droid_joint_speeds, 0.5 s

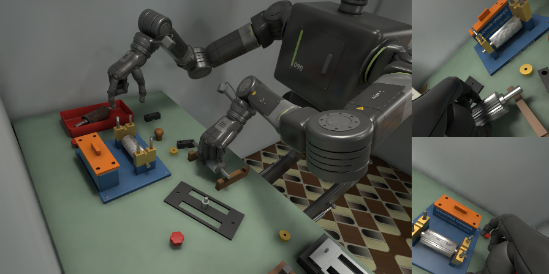R joints 49 27 -25 99 39 -89 24, 569 -180 157, -1 15 -99, 99 16 1, 48, tips 15 4 124, 15 90 125, 6 44 73, -10 40 63, -21 39 57. L joints 84 16 -105 119 40 -98 115, 389 19 54, 0 5 -100, -99 -16 -1, 19, tips 15 -23 124, 16 -70 126, 6 -44 69, -10 -40 61, -21 -40 55. Torso joints 256. Base. Camera 725 467 544, -45 -66 -60, -87 47 14

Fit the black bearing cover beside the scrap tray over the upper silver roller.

[-0.48, 0.46, 0.39, 0.56, 0.25, -0.07, -0.02, 0.50, 0.000, 0.000, 0.000, 0.000, 0.000, 0.000, 0.000, 0.000, 0.000, 0.000, 0.000, 0.004, 0.000, 0.000, 0.005, 0.30, -0.07, 0.37, -0.17, 0.42, -0.09, -0.29, 0.96, 0.002, 0.000, 0.000, 0.000, 0.000, 0.000, 0.000, 0.000, -0.007, 0.000, -0.002, -0.006, -0.002, 0.000, -0.004, 0.000, 0.000, 0.000, 0.000]
